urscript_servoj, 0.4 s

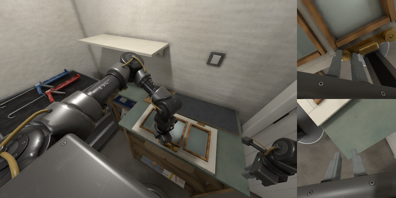R joints 106 42 -117 131 -70 -1 109, 405 -280 111, 0 0 -100, 92 -39 0, 22. L joints 95 11 -114 122 -68 -8 158, 386 101 48, 0 0 -100, -65 -76 0, 20. Torso joints 800. Base. Head 29 43. Camera 123 40 622, 64 35 -68, 48 -88 0
servoj([1.8571, 0.7411, -2.0421, 2.2896, -1.2274, -0.0201, 1.8999]) # right
rq_move(205) # right
servoj([1.6585, 0.1964, -1.9946, 2.1353, -1.1807, -0.1400, 2.7502]) # left
rq_move(209) # left
set_torso([0.800])
set_base([0.000, 0.000, 0.0000])
set_head([0.5003, 0.7500])

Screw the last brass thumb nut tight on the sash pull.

servoj([1.6882, 0.1843, -2.0366, 2.1378, -1.1312, -0.1345, 1.7773]) # left
rq_move(223) # left
set_base([0.000, 0.000, 0.0006])
